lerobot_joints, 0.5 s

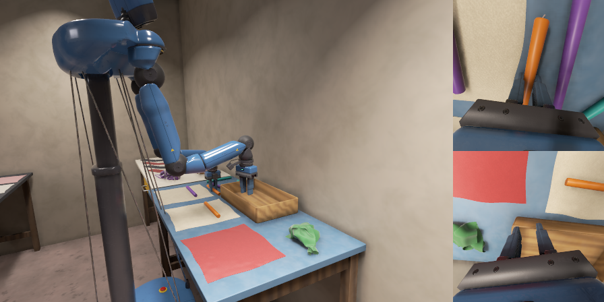R joints 2 6 102 0 -108 -23, 470 -230 151, 0 0 -100, -35 94 0, 32. L joints 8 7 76 0 -83 -94, 466 267 15, 0 0 -100, 100 6 0, 21. Torso joints 785. Base. Camera -22 -1254 541, 36 92 -17, 93 -37 -4
{"right_j1.pos": 2.1, "right_j2.pos": 6.4, "right_j3.pos": 101.6, "right_j4.pos": -0.2, "right_j5.pos": -108.2, "right_j6.pos": -22.5, "right_grip.pos": 34, "left_j1.pos": 7.5, "left_j2.pos": 6.7, "left_j3.pos": 76.4, "left_j4.pos": -0.1, "left_j5.pos": -83.3, "left_j6.pos": -94.0, "left_grip.pos": 22, "t1.pos": 784.6, "forward.pos": 0.0, "left.pos": 0.0, "turn_left.pos": 0.0}

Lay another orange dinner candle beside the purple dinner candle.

{"right_j1.pos": 2.1, "right_j2.pos": 6.3, "right_j3.pos": 101.6, "right_j4.pos": -0.1, "right_j5.pos": -108.2, "right_j6.pos": -22.5, "right_grip.pos": 34, "left_j1.pos": 7.5, "left_j2.pos": 6.1, "left_j3.pos": 78.6, "left_j4.pos": -0.1, "left_j5.pos": -84.8, "left_j6.pos": -94.0, "left_grip.pos": 18, "t1.pos": 784.6, "forward.pos": 0.1, "left.pos": 0.0, "turn_left.pos": 0.0}
